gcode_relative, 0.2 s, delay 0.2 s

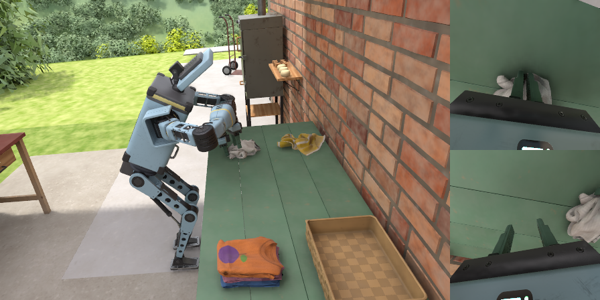R 425 -240 952, 15 -9 -98, -33 93 -13, 48. L 365 -24 795, 20 1 -98, 0 100 1, 8. Base. Camera 381 -1815 1717, -1 89 -45, 100 -3 -9

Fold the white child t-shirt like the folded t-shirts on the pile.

T2 G91 G1 X0.1 Y0.6 Z0.0 A-0.2 B0.2 C0.0 S2.8
